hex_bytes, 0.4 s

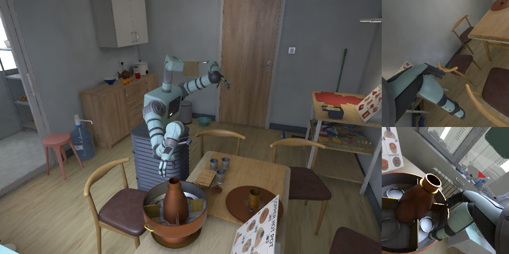R -112 644 909, 4 99 -13, -51 -9 -86, 67, tips 13 -1 104, 18 79 105, 4 79 105. L 261 531 1947, 0 100 0, -88 0 47, 81, tips 13 10 103, 18 -89 104, 3 -90 105. Base. Camera 1658, -1 42 91, 100 1 0

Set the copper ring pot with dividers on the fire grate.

8DA4C783381497D2E4290800800800800800800800800800800800800800800800000800800800800800800800800800800800800
